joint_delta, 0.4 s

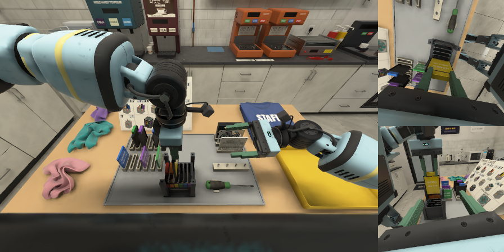R joints 53 65 -54 117 -35 44 -90, 380 -140 245, 2 99 -17, 98 1 17, 88. L joints 124 21 -102 116 -72 78 2, 340 40 258, 0 1 -100, -100 0 0, 39. Torso joints 501. Base. Head 0 46. Camera 116 0 587, 69 0 -72, 0 -100 0

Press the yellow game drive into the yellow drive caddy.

R500500500501500500500500 L473493465510456465515491 E501500
